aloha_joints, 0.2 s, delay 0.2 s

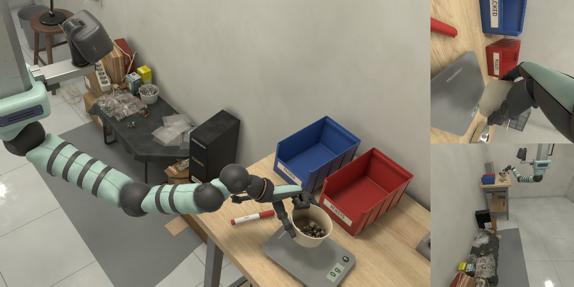R joints 57 71 58 -45 -61 -36, 533 -623 669, 18 -79 -58, 97 22 0, 84, tips 15 -1 125, 25 95 127, 5 99 127, -12 43 56, -28 40 51. Torso joints 9. Base. Camera -100 -1055 1649, 43 57 -70, 83 -55 6
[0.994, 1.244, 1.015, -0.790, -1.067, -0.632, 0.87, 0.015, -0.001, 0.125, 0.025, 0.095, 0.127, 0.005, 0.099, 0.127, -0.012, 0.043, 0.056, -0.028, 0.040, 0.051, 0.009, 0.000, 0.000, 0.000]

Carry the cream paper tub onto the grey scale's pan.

[0.995, 1.210, 1.023, -0.756, -1.047, -0.672, 0.72, 0.016, 0.022, 0.126, 0.027, 0.090, 0.128, 0.003, 0.086, 0.127, -0.012, 0.042, 0.056, -0.027, 0.040, 0.051, 0.009, 0.000, 0.000, 0.000]
